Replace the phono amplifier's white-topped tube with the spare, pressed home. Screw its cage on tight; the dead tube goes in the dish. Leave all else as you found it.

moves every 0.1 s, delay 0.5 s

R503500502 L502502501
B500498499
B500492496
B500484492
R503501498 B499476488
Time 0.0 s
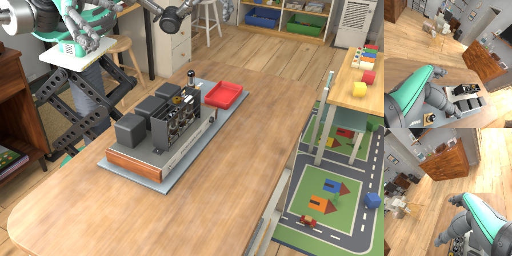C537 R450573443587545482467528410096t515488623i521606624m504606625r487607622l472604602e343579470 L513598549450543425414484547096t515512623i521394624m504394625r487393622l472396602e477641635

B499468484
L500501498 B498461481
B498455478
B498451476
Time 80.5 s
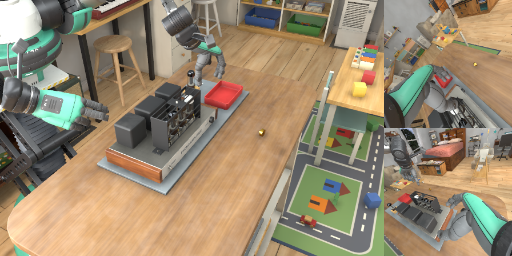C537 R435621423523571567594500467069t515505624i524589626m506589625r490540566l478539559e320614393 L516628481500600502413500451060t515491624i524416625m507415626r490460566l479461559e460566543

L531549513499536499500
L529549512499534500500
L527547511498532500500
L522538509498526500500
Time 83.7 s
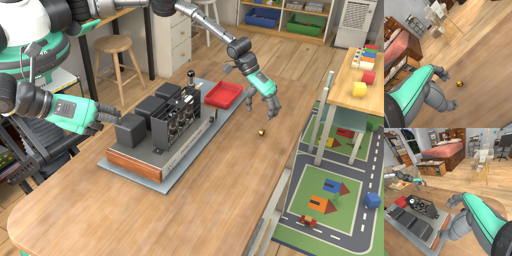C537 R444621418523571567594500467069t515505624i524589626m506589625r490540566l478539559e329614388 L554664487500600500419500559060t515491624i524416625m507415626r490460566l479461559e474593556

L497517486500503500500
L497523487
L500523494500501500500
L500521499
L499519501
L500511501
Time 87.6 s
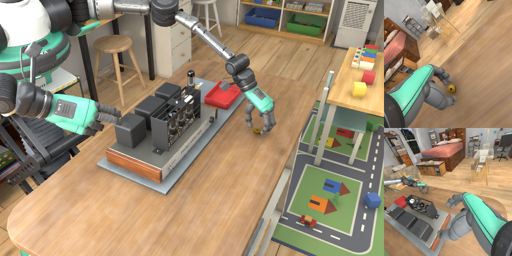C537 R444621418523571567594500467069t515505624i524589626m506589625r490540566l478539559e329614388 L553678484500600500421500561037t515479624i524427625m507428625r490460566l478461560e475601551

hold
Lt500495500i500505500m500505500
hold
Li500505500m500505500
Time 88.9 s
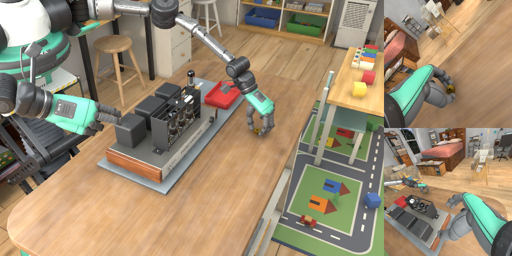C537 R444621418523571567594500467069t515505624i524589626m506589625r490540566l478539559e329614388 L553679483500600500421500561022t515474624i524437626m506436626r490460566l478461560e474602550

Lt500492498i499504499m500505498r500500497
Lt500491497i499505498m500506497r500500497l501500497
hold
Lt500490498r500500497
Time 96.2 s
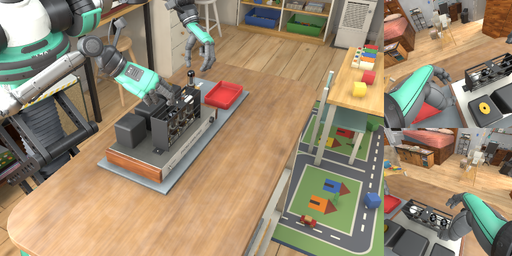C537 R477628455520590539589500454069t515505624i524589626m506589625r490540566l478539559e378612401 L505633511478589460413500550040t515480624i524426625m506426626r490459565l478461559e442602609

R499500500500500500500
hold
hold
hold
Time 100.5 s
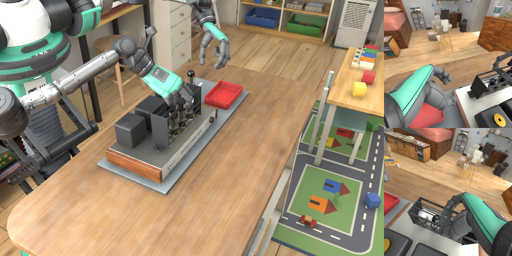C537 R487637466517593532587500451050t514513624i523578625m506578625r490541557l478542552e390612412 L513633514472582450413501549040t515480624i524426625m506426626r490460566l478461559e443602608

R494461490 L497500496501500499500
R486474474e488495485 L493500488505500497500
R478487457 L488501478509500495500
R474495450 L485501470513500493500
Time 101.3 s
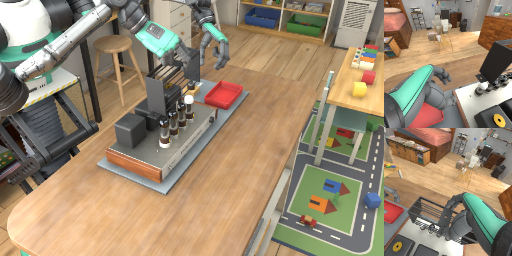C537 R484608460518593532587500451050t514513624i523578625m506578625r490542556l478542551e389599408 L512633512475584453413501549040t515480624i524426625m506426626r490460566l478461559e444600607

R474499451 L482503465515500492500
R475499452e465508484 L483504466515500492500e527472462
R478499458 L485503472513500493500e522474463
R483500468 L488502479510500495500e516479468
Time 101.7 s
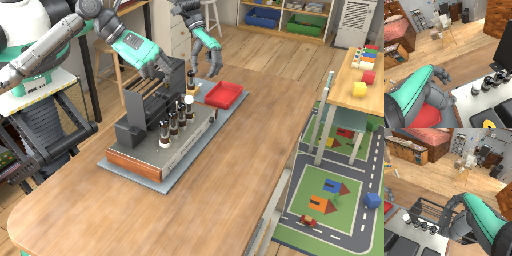C537 R473607440518593532587500451050t514513624i523578625m506578625r490542556l478542551e374602396 L505635499485595471413501550040t515480624i524426625m506426626r490460566l478461559e453593600

R489499480 L493501487506500497500
R495498492 L497500495
hold
hold
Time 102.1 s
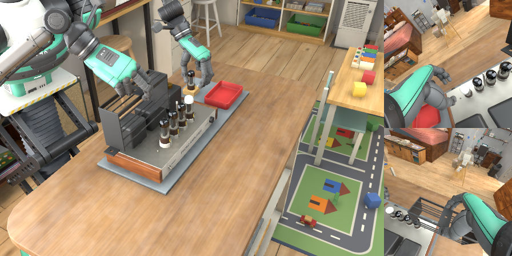C537 R462608421518593532587500451050t514513624i523578625m506578625r490542556l478542551e360604390 L498637486497600492413501549040t515480624i524426625m506426626r490460566l478461559e463582585

hold
hold
hold
hold
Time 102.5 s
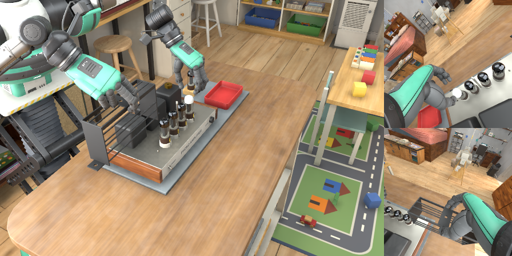C537 R458608413518593532587500452050t514513624i523578625m506578625r490542556l478542551e356605389 L495637482501600499413501549040t515480624i524426625m506426626r490460566l478461559e465579580

hold
L499510500501500500500
L499520500501500501500
L499528500501500501500
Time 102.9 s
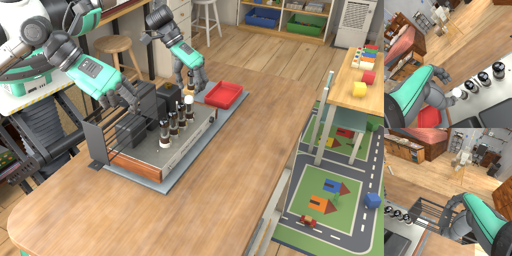C537 R458608414517593532587500451050t514513624i523578625m506578625r490542556l478542551e356605389 L495637482501600499413501549040t515480624i524426625m506426626r490460566l478461559e465579580

L499527500
L499524501
L499518501
L500510501
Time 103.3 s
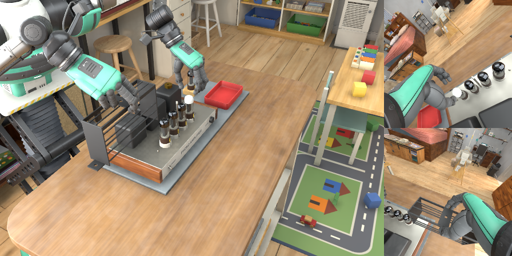C537 R458608414517593532587500451050t514513624i523578625m506578625r490542556l478542551e356604389 L495640482501600500413501549040t515480624i524426625m506426626r490460566l478461559e466580579

hold
hold
L499499500
Rt503528494i500488498m499487497r500501500
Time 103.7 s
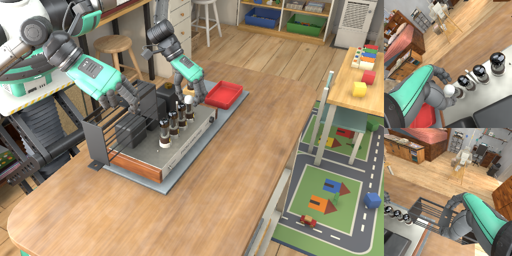C537 R458608414517593532587500451050t514513624i523578625m506578625r490542556l478542551e356605389 L495650482500600500413500549040t515480624i524426625m506426626r490460566l478461559e467583578

hold
hold
L500499500
hold
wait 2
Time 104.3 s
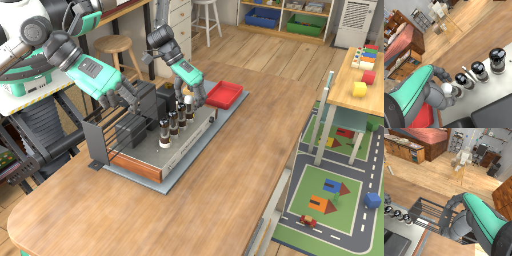C537 R458608414517593532587500451050t514513624i524578625m506579625r490543556l478542551e356605389 L495652482500600500413500549040t515480624i524426625m506426626r490460566l478461559e467583578

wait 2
L499500500t500495500i499505500m500506499
L499501500
Li500505500m500506500
L500501501t500496500i500505500m500505500
Lt500496500i500505500m500504500
Li500505500m500505500
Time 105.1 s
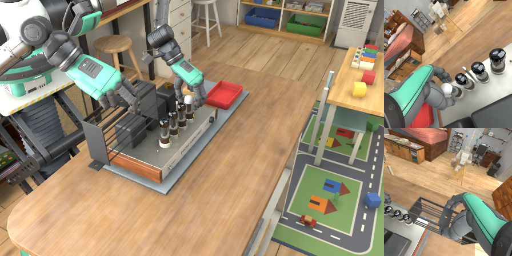C537 R458608414517593532587500451050t514513624i524579625m506579625r490543556l478542551e356605389 L495652482500600500413500549038t515480624i524427625m506427626r490460566l478461559e467583578

Lt500501500i500505500m500501500
Li500505500
Lt500493498i499503499m500504498
Lt501478494i499508497m500510496r500500497l501500498
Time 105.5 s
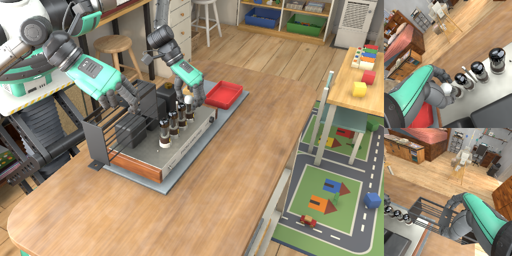C537 R458608414517593532587500451050t514513624i524579625m506579625r490543556l478542551e356605389 L495652482500600500413500549026t515474624i524434625m506434625r490460566l478461559e467584578

Lt502471490i498512495m499514494
Lt502473491i498513495r500500497l501500497
Lr500500497
L500498500r500500497l500500498e499496500
L500497500r500500497l500500498
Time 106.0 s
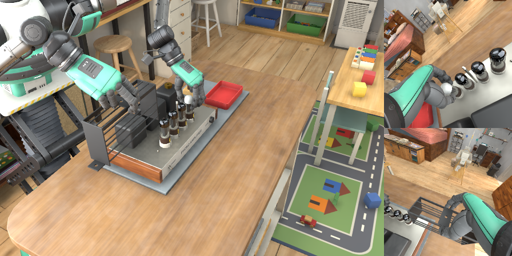C537 R458608414517593532587500451050t514513624i524579625m506579625r490543556l478542551e356605389 L495652482500600500413500549022t516473624i524437625m506435625r490460566l479461559e467584578

L500495500r500500497l500500498
L500494500l500499498
L500493500t502471489i498514495m500515494r500499497l500499498
L499494501t502472490i498513496l500499498
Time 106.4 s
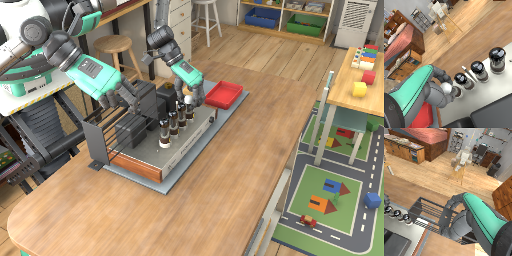C537 R458608414517593532587500451050t514513624i524579625m506579625r490543556l478542551e356605389 L495652482500600500413500549020t516472624i524438625m505435625r490460562l479461556e467583578

L499494501t502475491i498512496m500513495l500499498
L500494500r499499498
L500493500l500499499
L500492500
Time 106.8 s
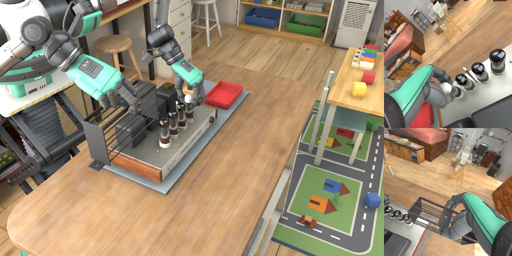C537 R458608414517593532587500452050t514514624i524579625m506579625r490543556l478542551e357605389 L495651482500600500413500549020t515472624i524438625m505436625r490460559l479460553e467582578

L499490500r500498499
L499489500
L499487500
L500485500
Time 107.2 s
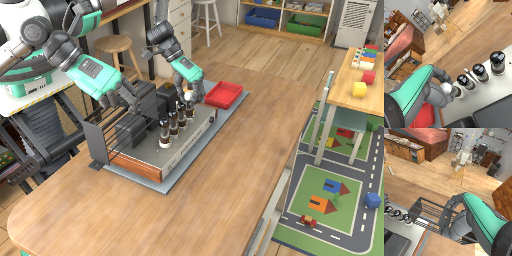C537 R458608414517593532587500451050t514514624i524579625m506579625r490543556l478542551e357605389 L495649482500600500413500549020t515472624i524438625m506435625r490459556l478459551e467582578

L500487501
L500492501
hold
hold
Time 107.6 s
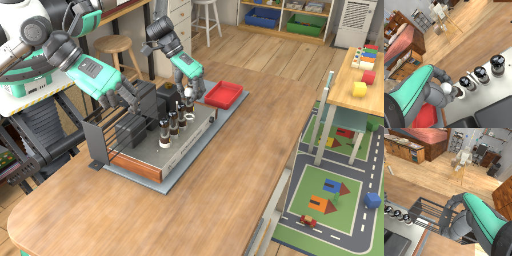C537 R458608414517593532587500451050t514514624i524579625m506579625r490543556l478542551e357605389 L495644482500600500413500549020t515472624i524438625m506435625r490457556l478458551e466581579

hold
Lt501479494i498510497m500511496
Lt501482495i499508497m500510496
Lt501485496i499507498m500509497
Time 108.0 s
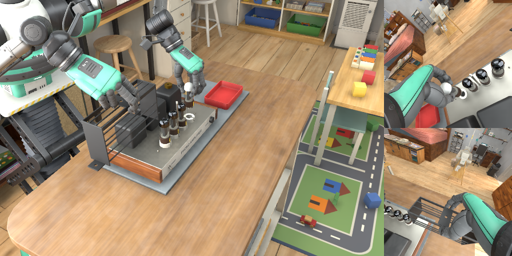C537 R458608414517593532587500451050t514514624i524579625m506579625r490543556l478542551e357605389 L495641482500600500413500549020t515472624i524438625m506435625r490457556l478458551e466581579

Lt501486496i499506498m500508497
Lt501487496i499505498m500507497
Lt500488497i499505499
hold
L503499507498500501500t500489498i499504499m500506498
L509498518494500503500
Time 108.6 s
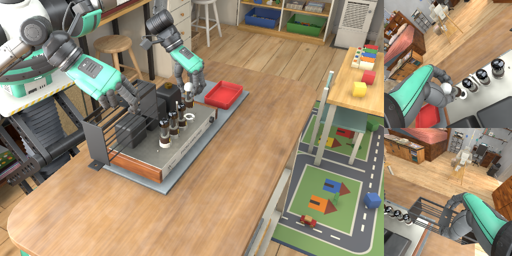C537 R458608414517593532587500451050t514514624i524579625m506579625r490543556l478542551e357605389 L495641482500600500413500549021t515473624i524438625m506435625r490457556l478458551e466581579

L516496532489500506500e478520540
L521495543485500508500t501489497
L525495549483500509500
L526499551482500509500t501488497m500507498
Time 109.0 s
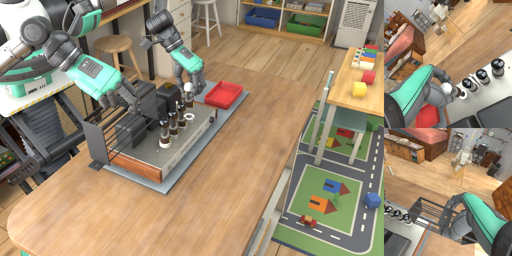C537 R458608413517593532587500451050t514514624i524579625m506579625r490543556l478542551e357605389 L495641483499600500413500549022t515473624i524437625m506435625r490457556l478458551e466581580

L526502551482499509500t501487496i499505498m500507497
L527508551483499509500t501485496i499506498m500508497e472524520
L527515550483500509500t501486496
L527522548483500508500
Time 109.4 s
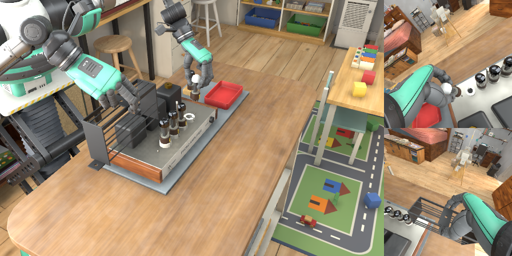C537 R458608414517593532587500452050t514514624i524579625m506579625r490543556l478542551e356604389 L503639497489598481413500549022t515473624i524437625m506435625r490457556l478458551e455591598

L526527546485500508500
L524530543486500507500e507495497
L521527536488500506500e512490493
L516522529490499504500
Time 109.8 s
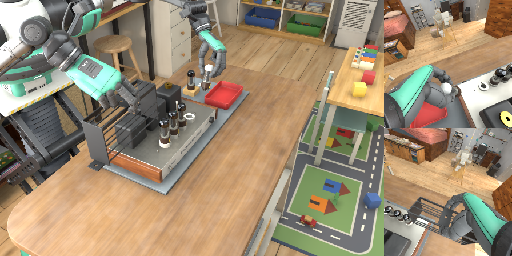C537 R458608414517593532587500451050t514514624i524579625m506579625r490543556l478542551e356605389 L514642516476588459413500549022t515473624i524437625m507435625r490457556l478458551e444601607

L511512518493499502500
L505505508
Rt504527495i499488499
Lt500490498i499503499m499506498
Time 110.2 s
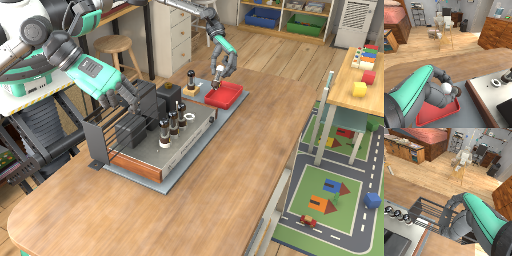C537 R458608414517593532587500451050t514514624i524579625m506579625r490543556l478542551e356605389 L524653533467575443413499549022t515473624i524437625m507435625r490457556l478458551e445600607

hold
hold
Lm500506498
hold
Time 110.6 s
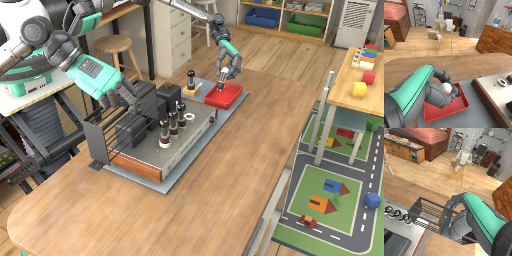C537 R458608414517593532587500451050t515513624i524579625m506579625r490543556l478542551e356605389 L528656537466571438412500548022t515473624i524437625m507435625r490457556l478458551e447599605

hold
Rt501527494i499487498 L499511499500501500500t500491498
L498521498t500492498i500503500m500505498
L498525499t500493499i500502500r500500501
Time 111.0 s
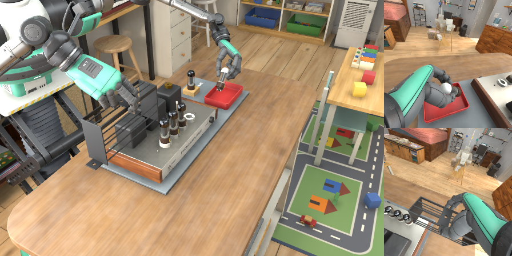C537 R458608414517593532587500451050t516514624i524579626m506579625r490543556l478542551e356605389 L528656537466571438412500548022t515473624i523437625m506435625r490457556l478458551e447599605

L500520500501500500500t500494499l501500501
L500517501503500499500m500504499r500501502l501501501
L501513503507500496500l501501502
L502510505511500494500r500501502
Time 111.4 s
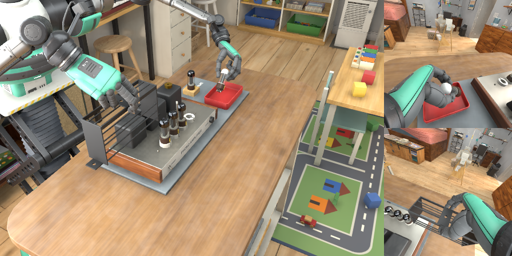C537 R458608414517593532587500451050t516514624i524579626m506579625r490543556l478542551e356605389 L527660536466571438413500549022t515473624i523437625m506435625r490457556l478458551e449598603

L502509505515500492500
L501508504516500492500l500500501
L501508502516500492500
L500507501514500493500t500494498
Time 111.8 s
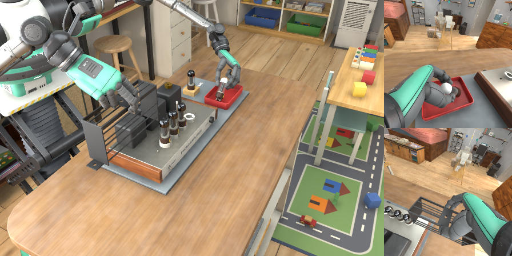C537 R458608414517593532587500451050t515514624i524579626m506579625r490543556l478542551e356605389 L527668537467574441413500549023t515474625i524437625m506435626r490458557l479459552e451598602

L500506500510500494500
Rt500527495 L500504500506500496500r500500501
L500501500503501498500
hold
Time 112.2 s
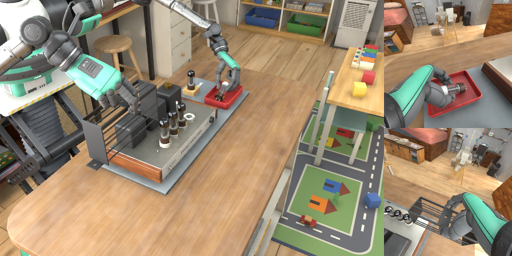C537 R458608414517593532587500451050t515514624i524579626m506579625r490543556l478542551e356605389 L529672539476588458413500549023t515474625i524437625m506435626r490458559l478459553e449599604

hold
Lt500495499i500502499
Lt500498500i500501500m500502499
L500500500500501500500t500501500i500499500m500499500
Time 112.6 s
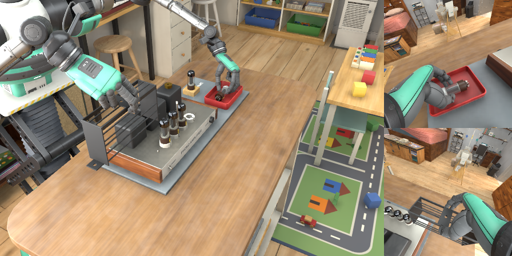C537 R458608414517593532587500451050t514514624i524579626m506579625r490543556l478542551e356605389 L529674539482593467413500549023t515474624i524437625m506435626r490458559l478459554e448599604

Rt503527494 L500498500
L499487500t500501500i500498500m500498500
L499473500t500502500i500497500m500497500
L499461500t500504500i500493500m500494500r500500502l500500502
L497457501501499500500t500502500m500496500r500502503e488499509
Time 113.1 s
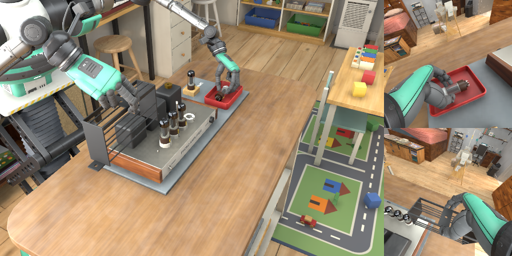C537 R458608414517593532587500451050t513514624i524579625m506579625r490543556l478542551e356605389 L529674539482593467413500550024t515475624i524436625m506435626r490458560l478459554e448599604

L488457502504499498500i500496500r500502504l500500503e483499513
L476461504507500497500r500502503
L461472507512500495500r500500502
L452482508514500493500r500500502l500500501
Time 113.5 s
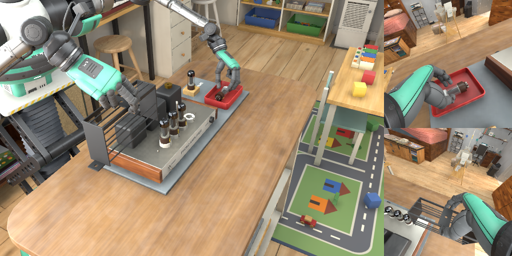C537 R458608414517593532587500452050t514514624i524579625m506579625r490543556l478542551e356605389 L529667539481593467414500550028t515476624i524434625m506432626r490458560l478459554e446599606

L447492508516500492500
L448497508515501492500l500501501e457505514
L457499506513501494500l501502502e466505509
L469499504509500496500
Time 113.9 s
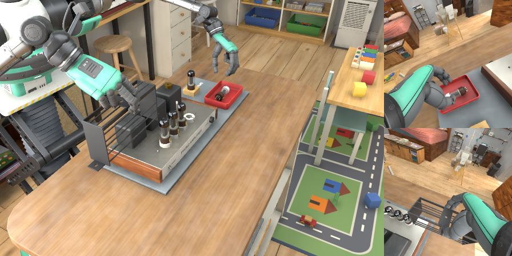C537 R458608414517593532587501452050t514514624i524579625m506579625r490543556l478542551e356605389 L523651541485595474413500549034t515478624i524429625m506429626r490460564l478459557e436600612

Rt504527494 L483500502505500498500
hold
hold
hold
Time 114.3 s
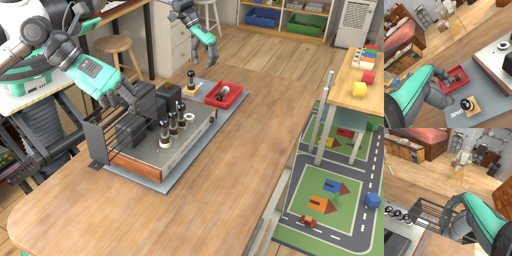C537 R458608414517593532587500452050t514514624i524579625m506579625r490543556l478542551e356605389 L503648546498600494413501549034t515478624i524429625m506429626r490460565l478460558e419602619

hold
hold
hold
hold
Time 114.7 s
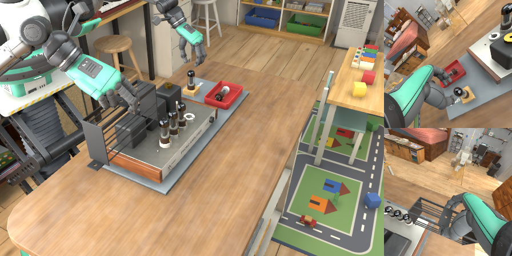C537 R458608414517593532587500451050t515514624i524579625m506579625r490543556l478542551e356605389 L497648547501600500413501549034t515478624i524429625m506429626r490460566l479461559e416602619

hold
L498510499t500503500i500497500m500497499
L497522498
L498530498i500498500
L499529499m500499500e502501500
L500525500e502502500
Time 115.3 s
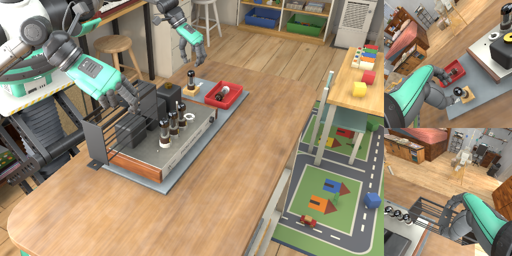C537 R458608414517593532587500451050t515514624i524579625m506579625r490543556l478542551e356605389 L497648547500600500413500549034t515478624i524429625m506429626r490460566l479461559e416602619

L500519500e502501500
L499512501e501500500
Rt501527495
hold
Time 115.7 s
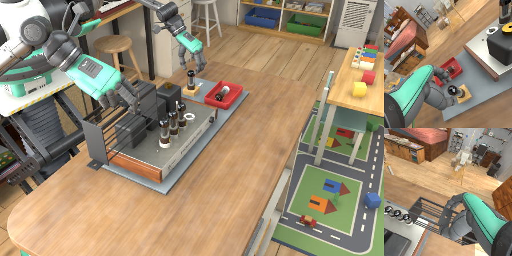C537 R458608414517593532587500451050t515514624i524579625m506579625r490543556l478542551e356605389 L497658546500600500413500549040t515480624i524426626m506426625r490460566l479461559e417601619

hold
hold
hold
L500500500
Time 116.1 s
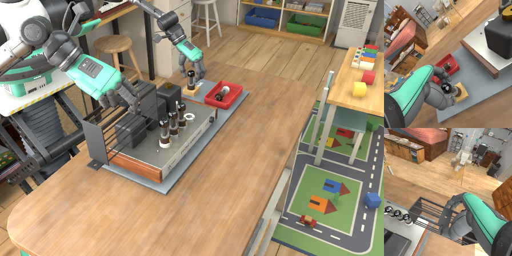C537 R458608414517593532587500451050t515514624i524579625m506579625r490543556l478542551e356605389 L497664546500600500413500549040t515481624i524426626m506426625r490460566l479461559e417601619

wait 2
Lt500495500i500505500m500505500
L500500500
Lt500495500i500506500
Lt500496500i500506500m500505500
Lt500496500i500506500
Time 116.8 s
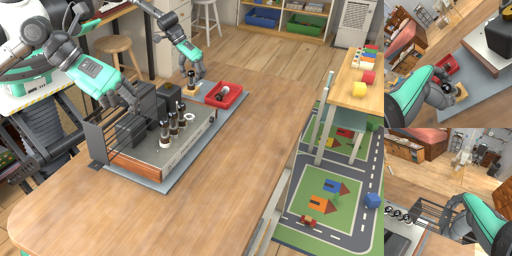C537 R458608414517593532587500451050t514514624i524579625m506579625r490543556l478542551e356605389 L497664546500600500413500549040t515481624i524426626m506426625r490460566l479461559e417601619

Lt500496500i500506500m500504500
Lt500501500i500506500m500505500
Lt500497499i500502499m500501499
Lt501491498i499503499m500503499r500499499l500499499
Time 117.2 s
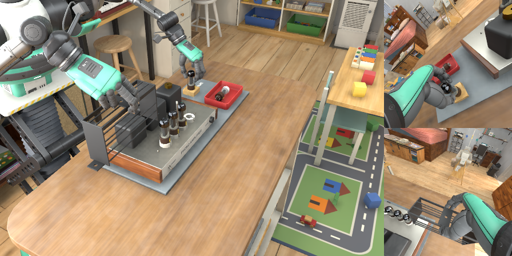C537 R458608414517593532587500451050t514514624i524579625m506579625r490543556l478542551e356605389 L497664546500600500413500549028t515475624i524433626m506431625r490460566l479461559e417601619

Lt502484496i499504498m500503498r500500497l500500497
Lt502484496i499506498m500505498l501500497
Li499508498m500507498r500500497l501500497
Lt501487497r500500497l501499498
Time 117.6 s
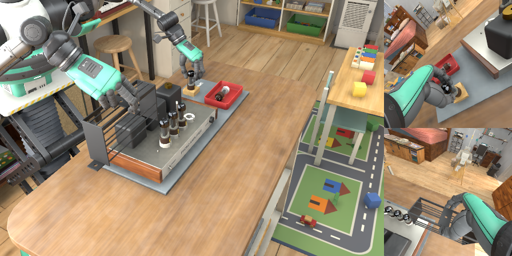C537 R458608414517593532587500451050t514514624i524579625m506579625r490543556l478542551e356605389 L497664546500600500413500549024t515476625i524438626m506435625r490460566l479461559e417601619

Lr500500497l500500498
Rt503527494 Lr500500497l500500498
hold
Lt501486496r500499497l500499498
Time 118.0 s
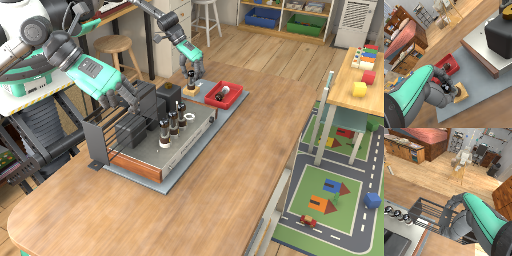C537 R458608414517593532587500451050t514514624i524579625m506579625r490543556l478542551e356605389 L497664546500600500413500549022t515472624i524437625m506434625r490460563l479461556e417601619

hold
hold
L500494500r499499499l500499499
L500487500
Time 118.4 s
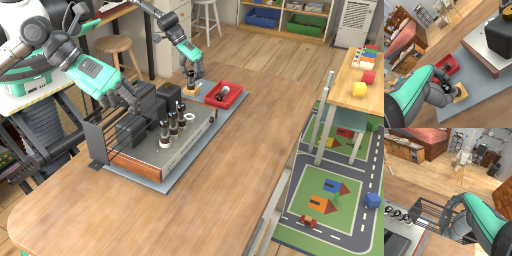C537 R458608414517593532587500451050t514514624i524579625m506579625r490543556l478542551e356605389 L497664546500600500413500549022t515473624i524437626m506435625r491460559l479460554e417601619

L500479500
L501473497r500499499l500499499
L506471483
L511472466
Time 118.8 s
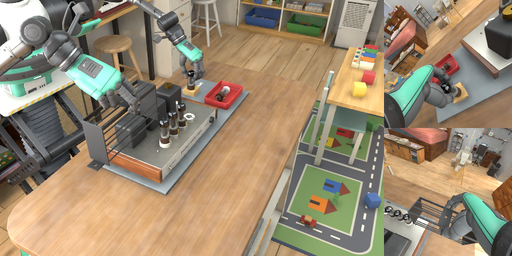C537 R458608414517593532587500451050t514514624i524579625m506579625r490543556l478542551e356605389 L497663546500600500413500549021t515472624i524437626m506435625r490459557l479459552e417601619

R500499500 L516476454r500498499
L517480449
L515483447
L510484446500500500500
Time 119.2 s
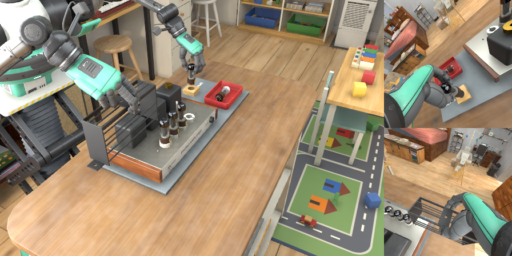C537 R458608414517593532587500452050t514514624i524579625m506579625r490543556l478542551e356605389 L498654544501600500413501549021t515472624i524437626m506435625r490458556l478458551e419601619

L502488445
L496491444
L491494445
L489496449e534488462
